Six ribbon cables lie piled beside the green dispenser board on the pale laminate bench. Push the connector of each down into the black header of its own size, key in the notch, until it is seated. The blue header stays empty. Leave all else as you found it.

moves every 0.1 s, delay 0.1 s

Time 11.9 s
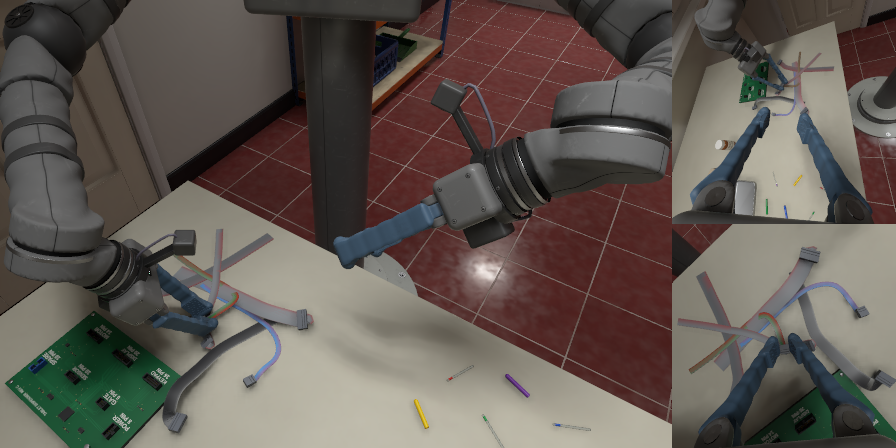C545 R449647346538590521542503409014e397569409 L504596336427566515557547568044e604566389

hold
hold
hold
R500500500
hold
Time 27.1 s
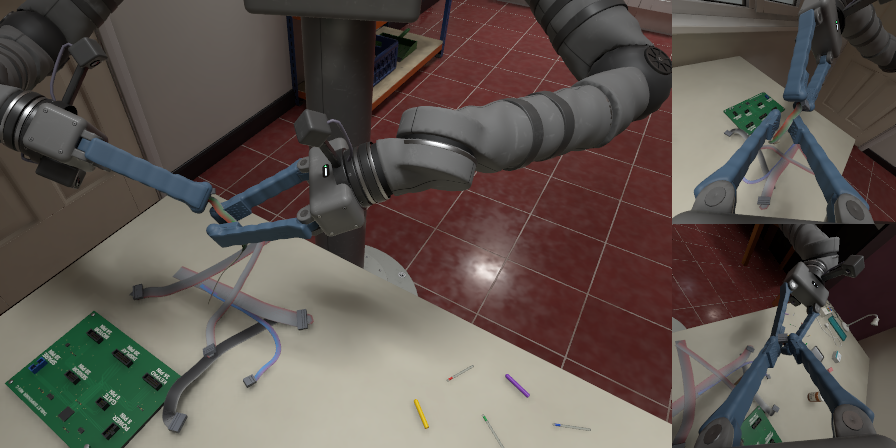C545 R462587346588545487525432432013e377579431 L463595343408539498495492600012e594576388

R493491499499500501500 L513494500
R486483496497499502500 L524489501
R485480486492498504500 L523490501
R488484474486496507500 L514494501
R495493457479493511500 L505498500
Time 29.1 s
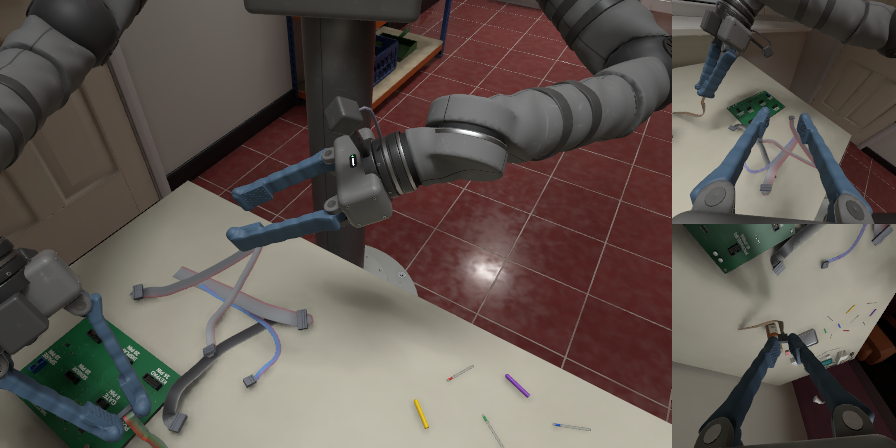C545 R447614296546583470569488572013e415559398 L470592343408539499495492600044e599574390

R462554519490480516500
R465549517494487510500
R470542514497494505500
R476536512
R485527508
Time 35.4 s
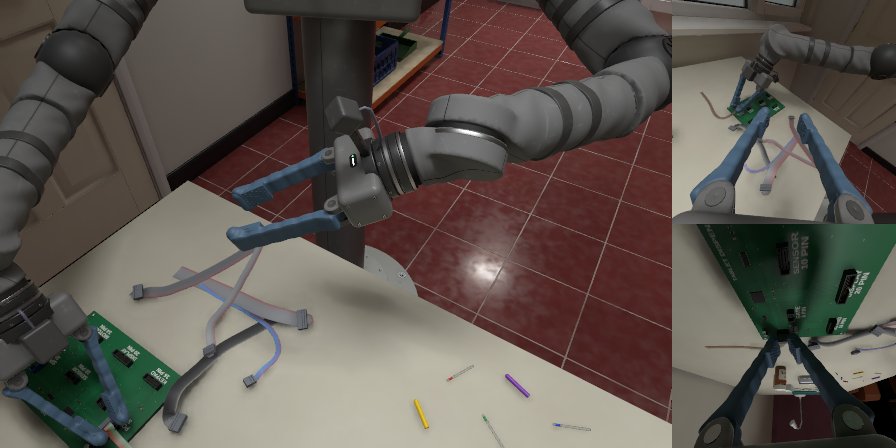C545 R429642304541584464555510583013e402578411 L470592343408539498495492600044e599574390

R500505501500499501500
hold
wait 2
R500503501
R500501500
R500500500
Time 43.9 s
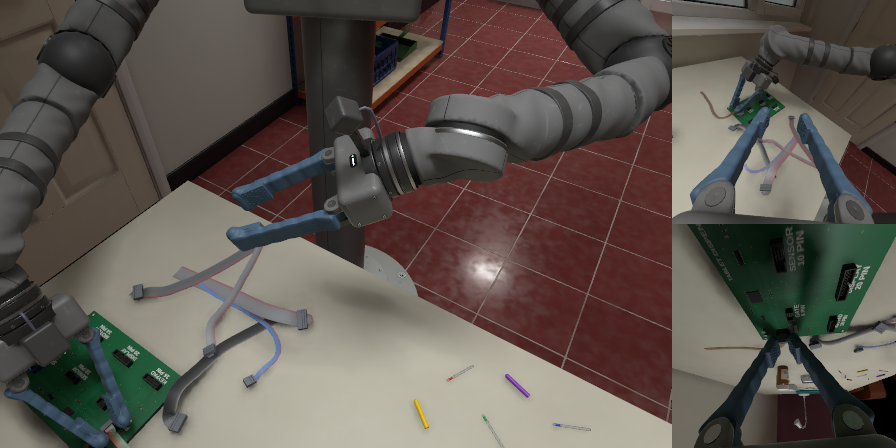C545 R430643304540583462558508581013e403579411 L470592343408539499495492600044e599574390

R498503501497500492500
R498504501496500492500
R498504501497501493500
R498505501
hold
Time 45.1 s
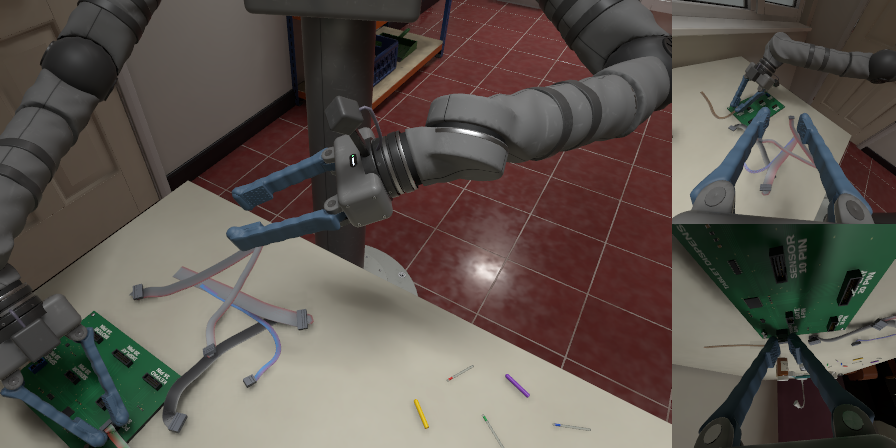C545 R430643304550576458559506581013e401582414 L470592343408539498495492600044e599574390

R499510502
R499511502
R499512502
hold
hold
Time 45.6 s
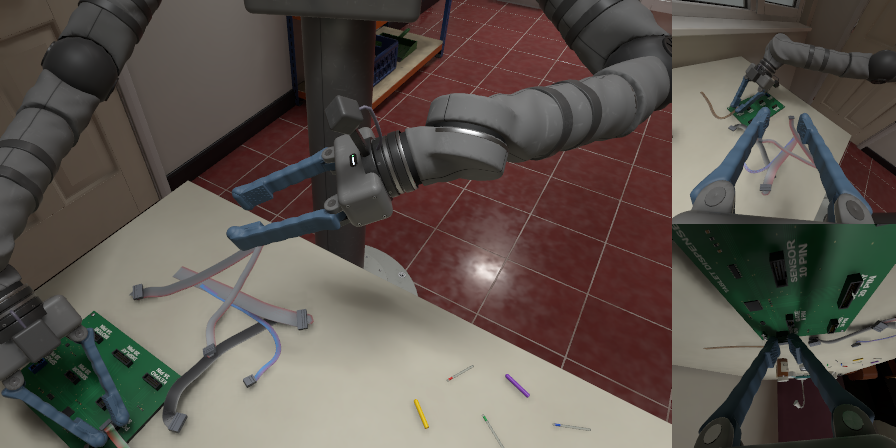C545 R429643304550575458559506581014e401582414 L470592343408539498495492600044e599574390

hold
R499507501
R499503500500500500510
R499502500500500500506
hold
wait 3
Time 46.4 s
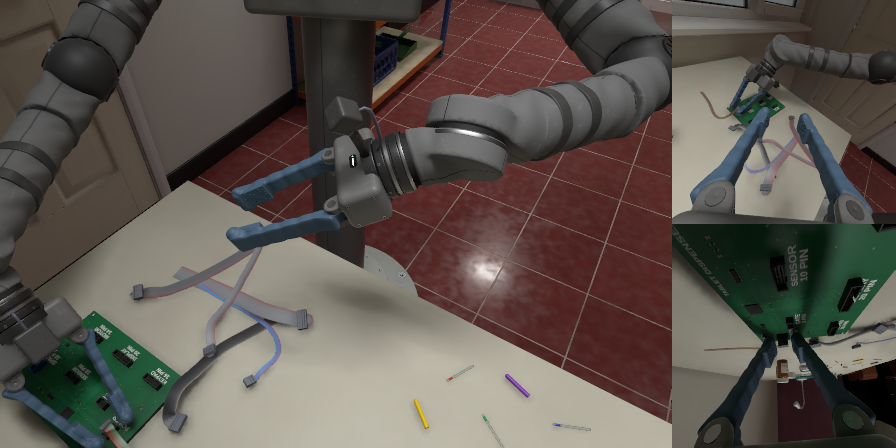C545 R429644304550575458559506581021e401583414 L470592343408539499495492600044e599574390

R500498500
R500494500
R500489500
R501487498502500500500
R502487497503500500500
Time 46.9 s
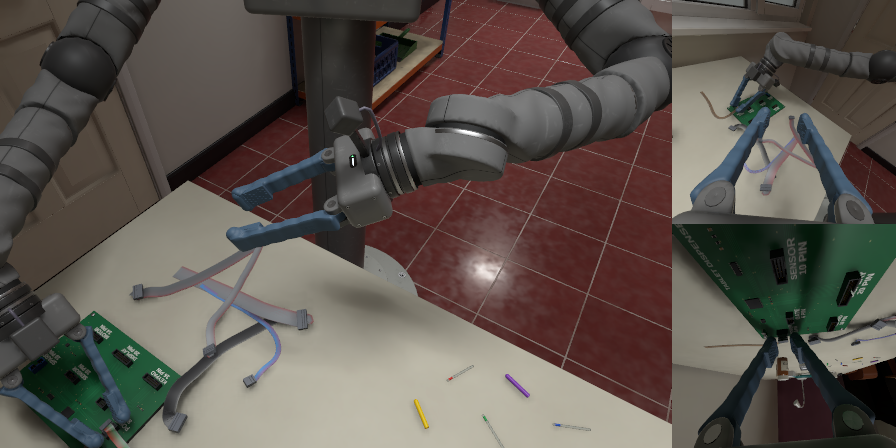C545 R429642304550575458559506581020e401582414 L470592343408539499495492600044e599574390

R502491497
R501496499502499500500
hold
R500499500500500500480
R500500500
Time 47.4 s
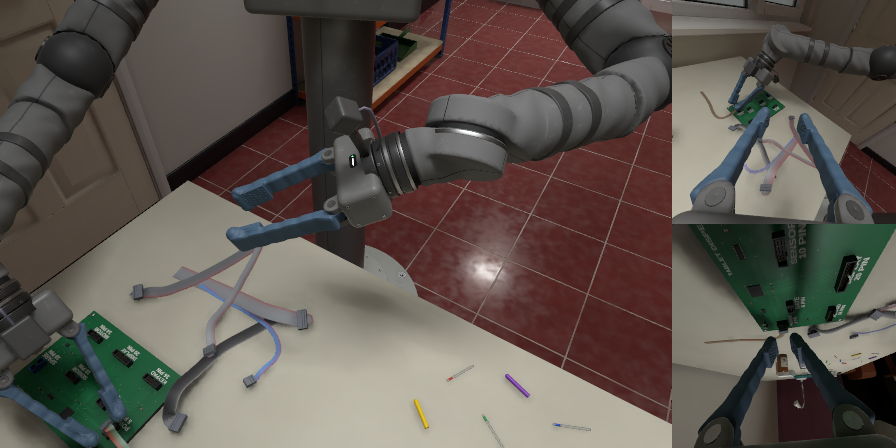C545 R430639303551577460558504581020e402579412 L470592343408539499495492600044e599574390

R500500500500500500500
hold
hold
hold
hold
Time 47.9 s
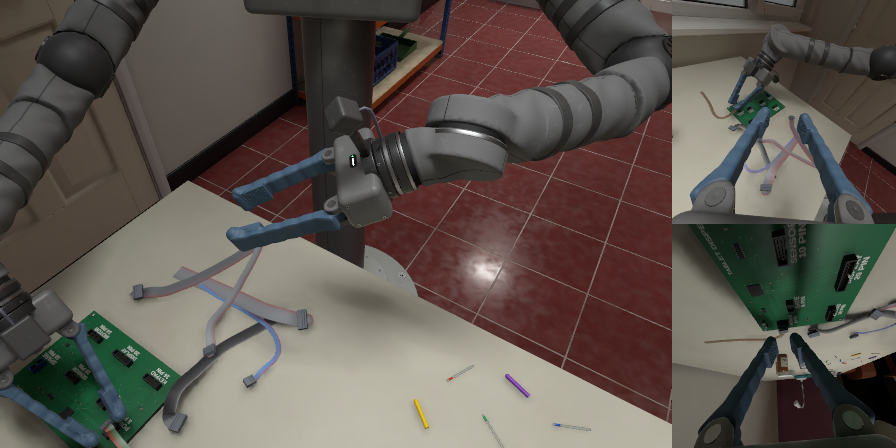C545 R430639303551577460558504581020e402579412 L470592343408539499495492600044e599574390

hold
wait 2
R500501500
R500504501
R499508501
R499511502
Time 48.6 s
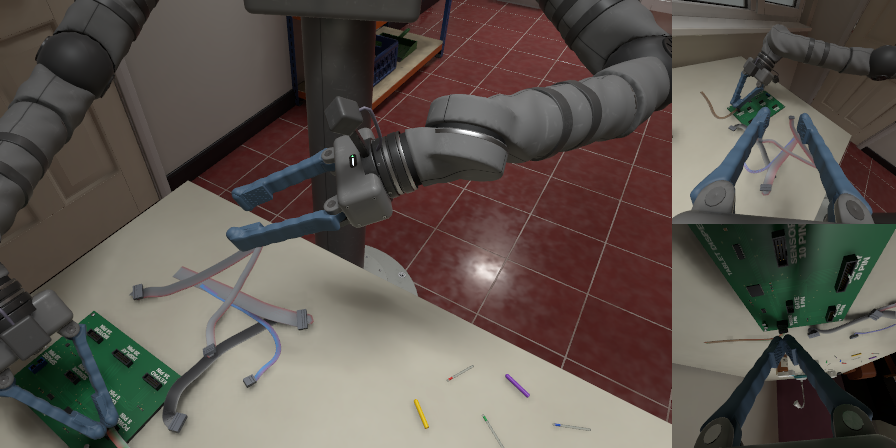C545 R430639303551577460558504581000e402579412 L470592343408539499495492600044e599574390

R499511502
R499514503
R498516504
R498516504
hold
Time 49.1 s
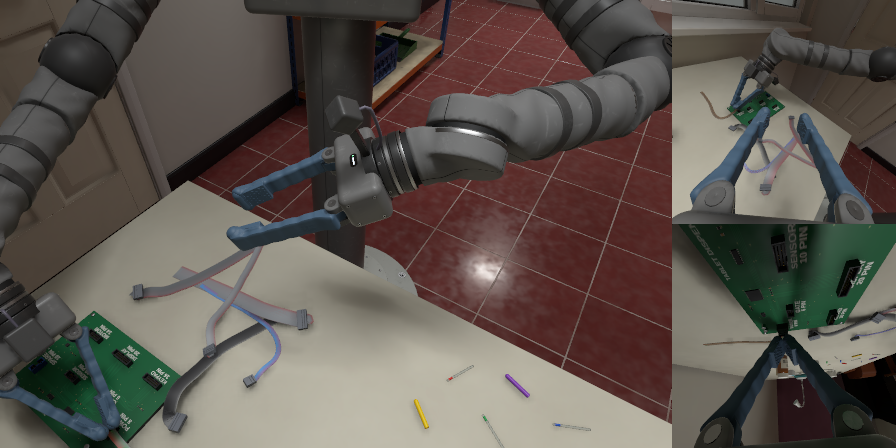C545 R430641303551576459558504581000e402580412 L470592343408539498495492600044e599574390

R498514505
R498514505502500501500
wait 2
R498497504503501500500
R498481504505502499531e488492501
R498467507511507495500
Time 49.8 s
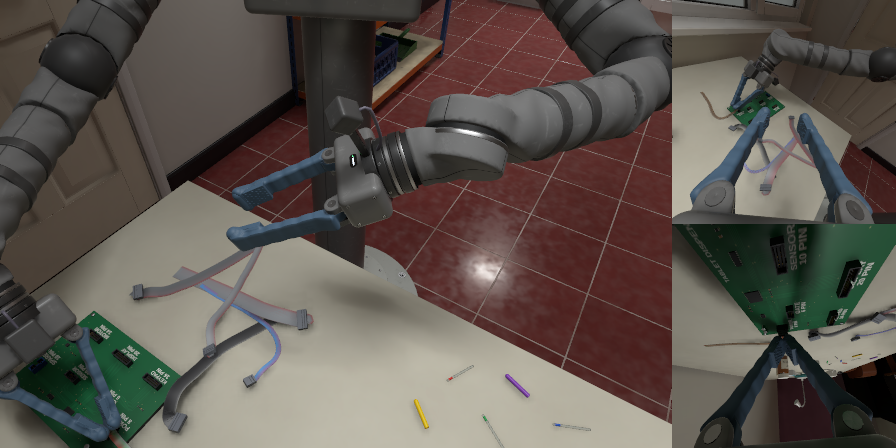C545 R430641304551576460559503581000e402580412 L470592343408539499495492600044e599574390

R499456509517513490500
R498461517527521485500
R496466523534526482500
R494474530540531482500
R494481535543532482500
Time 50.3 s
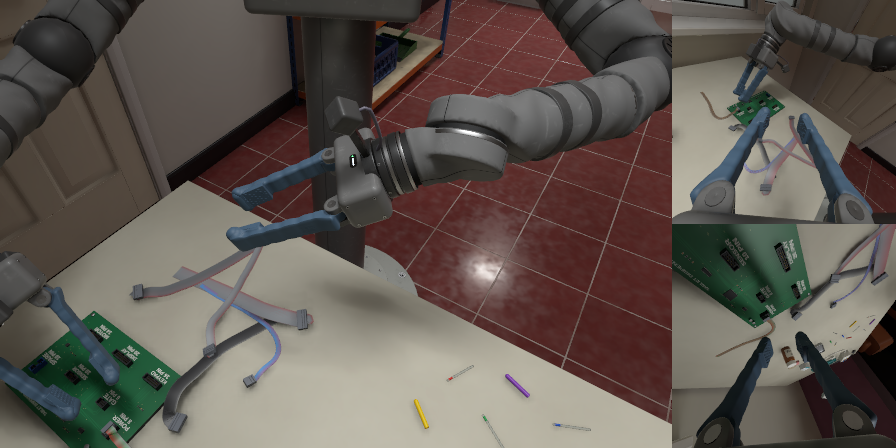C545 R429626309556578471575469559037e396574412 L470592343408539499495492600044e599574390

R493490541546534484500
R492496545547534487500
R492500548547534490500
R492502550547533493500
R492504551546533496500
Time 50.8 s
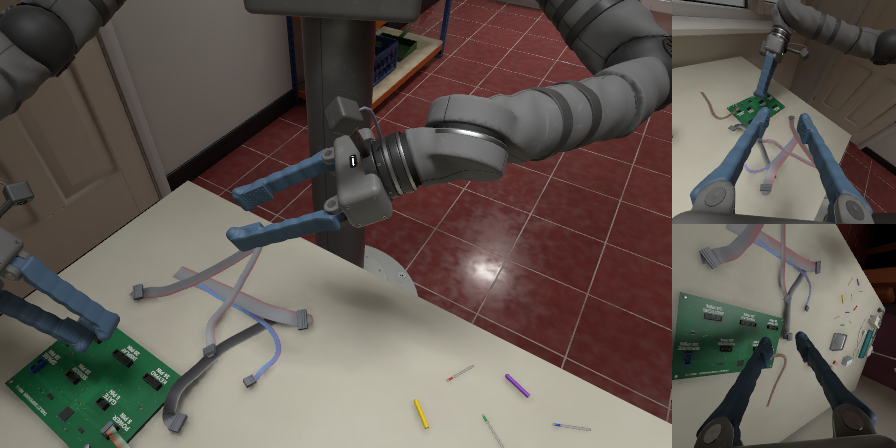C545 R426622327562578492577438487037e389571415 L470592343408539499495492600044e599574390

R492504551546533499500
R493508552546534502500e475492518
R493512552546534504500
R493519550544534507500
R493525546541532508500
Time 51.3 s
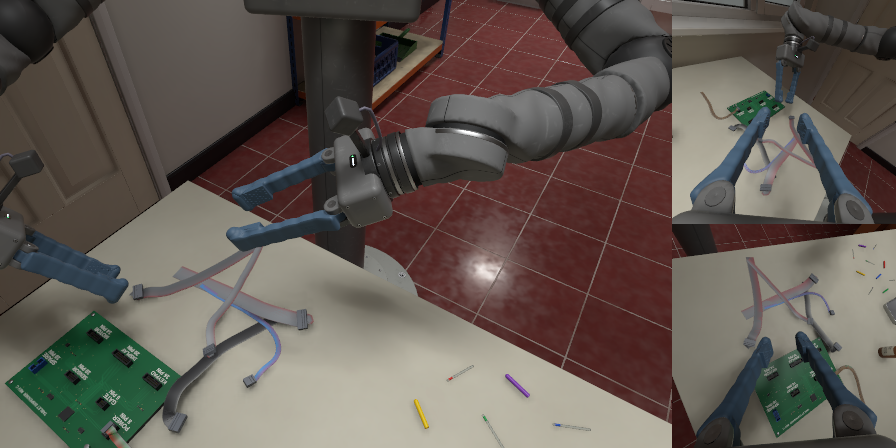C545 R423625348562577512553469421037e379569422 L470592343408539499495492600044e599574390

R495532535531524507500
R497535522520515505500
R499528511
R500518504
hold
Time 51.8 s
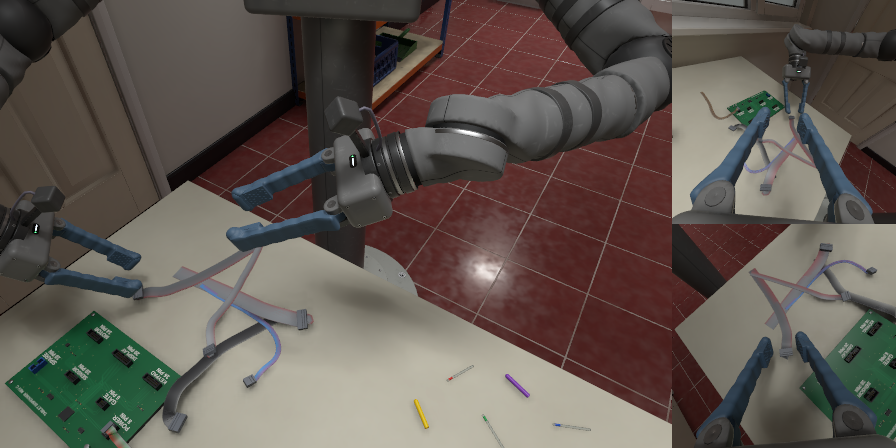C545 R421637359561576522530504405037e376570426 L470592343408539499495492600044e599574390

hold
hold
hold
R499509500499501500497
R498518500
R498523500499501500500
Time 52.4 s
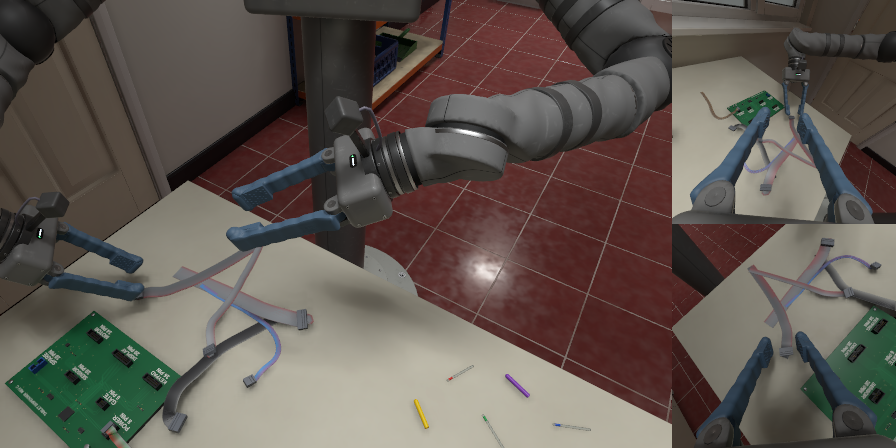C545 R421640359561577521530503405036e376571426 L470592343408539499495492600044e599574390

R499520500
R500514500
hold
hold
hold
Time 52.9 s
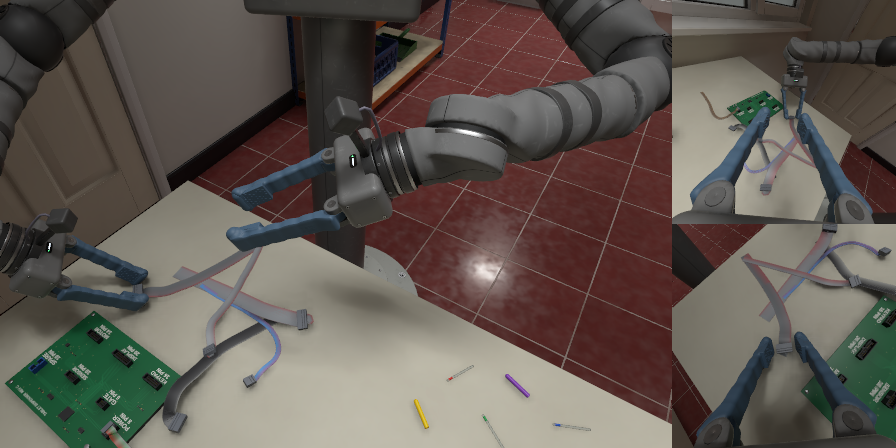C545 R421646359561577521529503404034e379575426 L470592343408539498495492600044e599574390

R500501500500500500488
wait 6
R500500500500500500497
hold
hold
R500488500500501501500 L480499506493506504500
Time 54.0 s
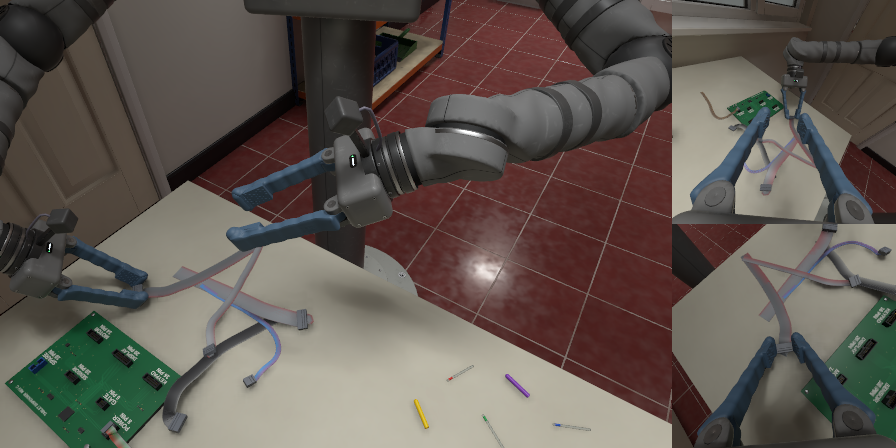C545 R421646359561577521529503404024e379575426 L470592343408539499495492600044e599574390

R501474500500502502500 L461498511487511508500
R502457499499504504500 L451498514485512509500
R503447498498506506500 L456499511488509508500
R505438498497509507500 L468501507492505505500
R507433496496512508500 L476504504
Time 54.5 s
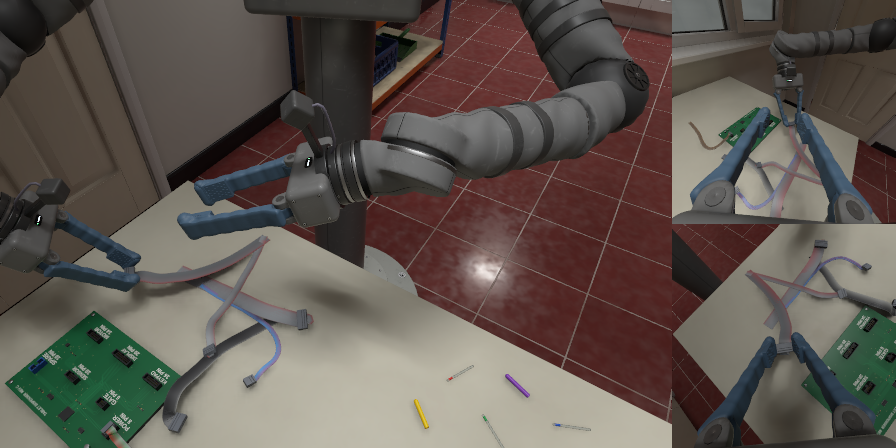C545 R422632359557580516524502403024e373569429 L456591347405531505508508599044e588581389

R512432494495513507500 L482504502
R518433491493514506500 L485504501
R525436487492514504500 L490503501
R531440484492515503500 L494502500
R533448483493513501500
